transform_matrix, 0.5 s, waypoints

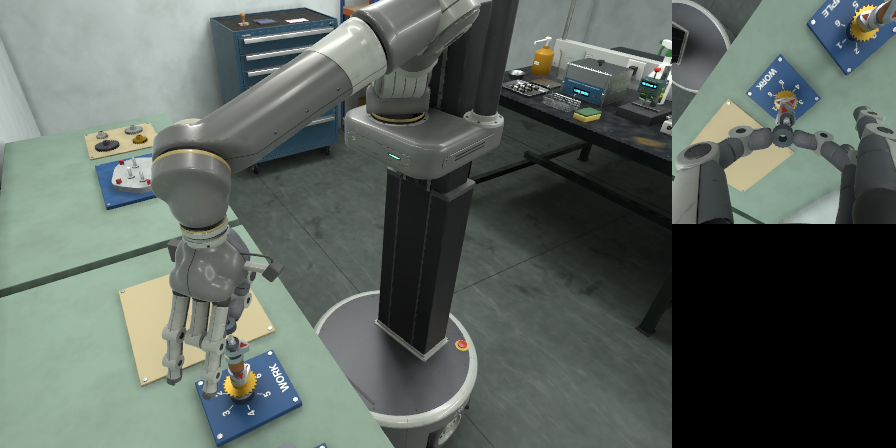R 662 208 1024, 0 0 -100, 87 49 0, 22, tips 0 -25 157, 30 99 175, 0 20 160, -30 94 177. Base. Camera 848 678 1551, -54 -62 -58, -75 66 -1
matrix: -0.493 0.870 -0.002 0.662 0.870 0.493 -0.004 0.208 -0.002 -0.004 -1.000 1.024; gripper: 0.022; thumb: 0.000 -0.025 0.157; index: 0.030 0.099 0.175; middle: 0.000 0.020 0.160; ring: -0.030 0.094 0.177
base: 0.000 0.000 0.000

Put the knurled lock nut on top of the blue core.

matrix: -0.493 0.870 0.001 0.664 0.870 0.493 0.001 0.216 0.001 0.001 -1.000 1.019; gripper: 0.007; thumb: 0.000 -0.018 0.154; middle: 0.000 0.009 0.155
